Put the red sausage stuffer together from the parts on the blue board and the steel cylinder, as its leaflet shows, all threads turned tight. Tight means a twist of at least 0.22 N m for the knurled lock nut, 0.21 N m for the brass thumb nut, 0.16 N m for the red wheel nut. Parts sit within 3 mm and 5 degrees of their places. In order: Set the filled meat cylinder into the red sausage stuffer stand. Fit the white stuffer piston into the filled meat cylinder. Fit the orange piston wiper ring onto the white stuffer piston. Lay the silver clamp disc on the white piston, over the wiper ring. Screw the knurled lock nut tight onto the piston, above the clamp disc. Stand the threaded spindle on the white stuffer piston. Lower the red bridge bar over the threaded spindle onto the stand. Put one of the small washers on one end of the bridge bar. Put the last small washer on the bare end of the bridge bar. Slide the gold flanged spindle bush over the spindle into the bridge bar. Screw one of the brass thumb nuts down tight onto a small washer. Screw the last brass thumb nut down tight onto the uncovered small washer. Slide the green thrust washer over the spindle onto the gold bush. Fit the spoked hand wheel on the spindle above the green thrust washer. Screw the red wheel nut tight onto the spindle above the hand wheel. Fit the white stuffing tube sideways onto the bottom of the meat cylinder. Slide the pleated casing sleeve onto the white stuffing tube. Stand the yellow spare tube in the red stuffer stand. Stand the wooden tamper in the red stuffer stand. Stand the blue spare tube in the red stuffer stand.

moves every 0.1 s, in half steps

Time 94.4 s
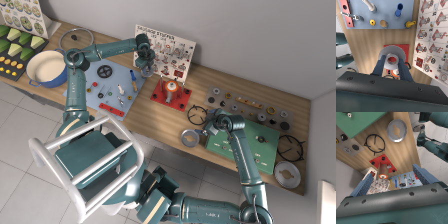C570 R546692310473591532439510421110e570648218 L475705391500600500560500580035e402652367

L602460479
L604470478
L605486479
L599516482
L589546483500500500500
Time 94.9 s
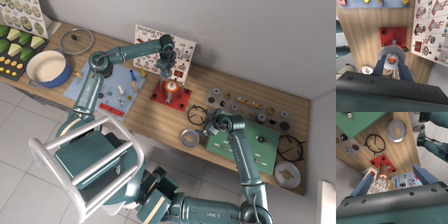C570 R546692309473591532439510421110e570648218 L503702386500600500560501580035e429650362

L564578488
L541596494
L518596499e516540502
L506580500
L500546500
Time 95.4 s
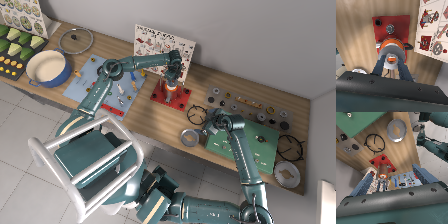C570 R546692310473591532439510421110e570648218 L510724384499600500560501580035e440661361

hold
hold
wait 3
L499498501
hold
hold
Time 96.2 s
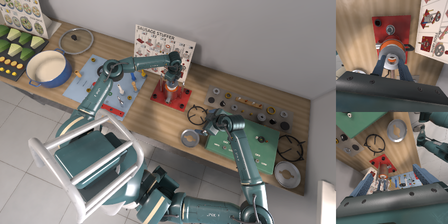C570 R546692310473591532439510421110e570648218 L510725384500600500560500580035e440662361

hold
L500504500
L500510500503500500500
L500514500
L497514500
L497512500
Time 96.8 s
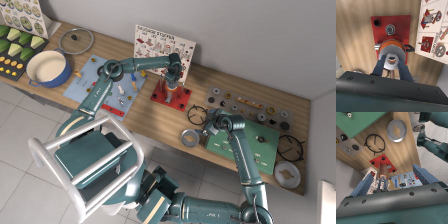C570 R546692309473591532439510421110e570648218 L510727385500600501560499580035e439663361

L499508501
L497504503
L497504503
L499504501
L501506499
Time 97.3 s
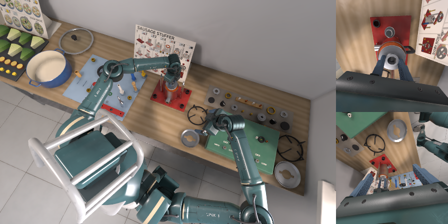C570 R546692309473591532439510421110e570648218 L510729385500600501560500580035e439664362

hold
L501500499
hold
hold
L500512500
L500524500
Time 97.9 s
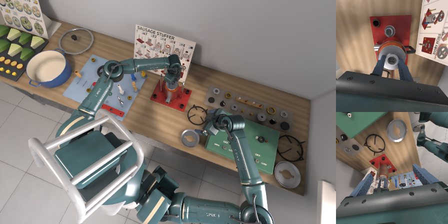C570 R546692309473591532439510421110e570648218 L510731385500600501560499580035e439664362

L500528500
L500520500
L501510499
hold
hold
